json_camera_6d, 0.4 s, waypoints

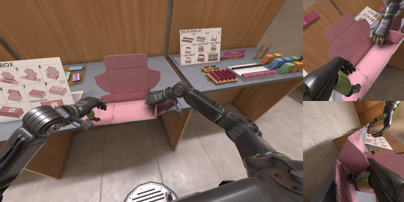R 0 23 661, -18 24 95, -97 14 -22, 0, tips 14 41 124, 21 53 126, 4 52 123, -12 51 121, -28 50 110. L -237 58 509, 5 47 88, -23 86 -45, 40, tips 15 -19 124, 21 -74 125, 4 -75 126, -12 -74 122, -28 -77 109. Base. Camera 1356, 0 -70 -71
{"right": {"position": [0.000, 0.023, 0.661], "rotation": [0.187, 0.960, -0.208, -0.966, 0.141, -0.218], "gripper": 0.000, "thumb": [0.014, 0.041, 0.124], "index": [0.021, 0.053, 0.126], "middle": [0.004, 0.052, 0.123], "ring": [-0.012, 0.051, 0.121], "little": [-0.028, 0.050, 0.110]}, "left": {"position": [-0.237, 0.058, 0.509], "rotation": [0.971, 0.182, -0.154, -0.233, 0.861, -0.452], "gripper": 0.040, "thumb": [0.015, -0.019, 0.124], "index": [0.021, -0.074, 0.125], "middle": [0.004, -0.075, 0.126], "ring": [-0.012, -0.074, 0.122], "little": [-0.028, -0.077, 0.109]}, "base": [0.000, 0.000, 0.000]}

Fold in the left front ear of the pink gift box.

{"right": {"position": [0.001, 0.030, 0.669], "rotation": [0.189, 0.955, -0.231, -0.967, 0.140, -0.212], "gripper": 0.000, "thumb": [0.019, 0.073, 0.107], "index": [0.019, 0.032, 0.115], "middle": [0.005, 0.046, 0.121], "ring": [-0.012, 0.046, 0.119], "little": [-0.028, 0.049, 0.109]}, "left": {"position": [-0.239, 0.119, 0.509], "rotation": [0.926, 0.273, -0.261, -0.366, 0.822, -0.436], "gripper": 0.041, "thumb": [0.015, -0.019, 0.124], "index": [0.021, -0.075, 0.125], "middle": [0.005, -0.075, 0.126], "ring": [-0.012, -0.075, 0.122], "little": [-0.028, -0.078, 0.109]}, "base": [0.000, 0.000, 0.000]}
